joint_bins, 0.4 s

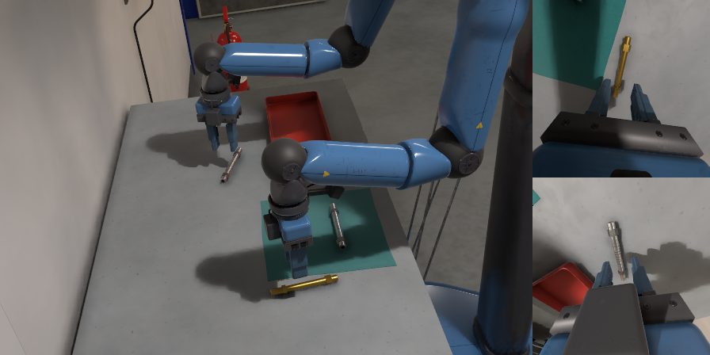R joints -8 22 81 0 -102 -63, 562 -146 71, 0 0 -100, 95 -31 0, 36. L joints 13 2 107 0 -109 -4, 432 299 71, -1 0 -100, -17 99 0, 36. Torso joints 782. Base. Camera 452 1141 847, 1 -82 -57, -99 6 -11

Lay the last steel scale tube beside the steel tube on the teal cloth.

130 125 118 128 141 125 76 128 128 128 128 128 128 98 128 128 128 128
